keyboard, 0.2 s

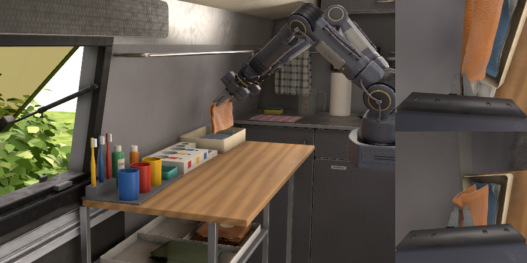R 139 220 2234, -70 67 26, 63 75 -23, 8. L 77 219 2066, -70 67 26, 63 74 -23, 4. Base. Camera 1239, 0 16 99, 100 0 0

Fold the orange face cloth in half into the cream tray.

R> a28 f3 w11 i1 j2 x2 L> a27 f3 w10 i1 j2 x4
